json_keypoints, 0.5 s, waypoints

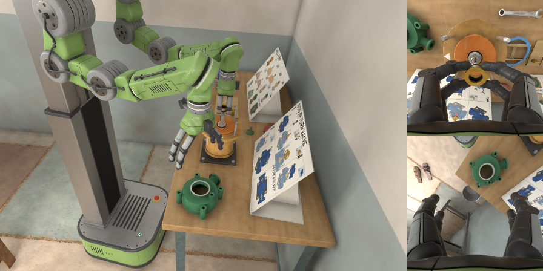R 479 -290 306, 0 0 -100, 65 76 0, 126, tips 18 -74 147, 18 74 147, -18 74 147, -18 -74 147. L 502 68 230, 0 0 -100, -14 99 0, 16, tips 19 17 130, 18 -15 130, -18 -14 130, -18 15 131. Base. Camera 606 -866 836, -15 77 -62, 97 23 5
{"right": {"points": [478.3, -290.3, 426.1, 431.3, -346.1, 306.1, 525.9, -234.8, 306.2], "thumb": [18.4, -73.9, 146.7], "index": [18.4, 73.7, 146.7], "middle": [-18.4, 73.7, 146.7], "ring": [-18.4, -73.7, 146.7]}, "left": {"points": [501.8, 68.4, 349.6, 499.1, 86.2, 229.7, 504.1, 50.7, 229.6], "thumb": [18.7, 16.9, 130.0], "index": [18.4, -14.9, 130.4], "middle": [-18.4, -13.8, 130.2], "ring": [-18.4, 15.3, 130.6]}, "base": [0.0, 0.0, 0.000]}

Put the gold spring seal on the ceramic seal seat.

{"right": {"points": [478.3, -289.6, 426.4, 431.3, -345.5, 306.4, 525.9, -234.2, 306.4], "index": [18.4, 73.6, 146.7], "middle": [-18.4, 73.6, 146.7], "ring": [-18.4, -73.6, 146.7]}, "left": {"points": [501.3, 68.4, 324.6, 500.0, 78.9, 204.6, 503.2, 58.0, 204.6], "thumb": [18.6, 13.2, 128.0], "index": [18.4, -6.9, 126.8], "middle": [-18.4, -6.2, 126.3], "ring": [-18.4, 6.3, 125.6]}, "base": [0.0, 0.4, 0.000]}
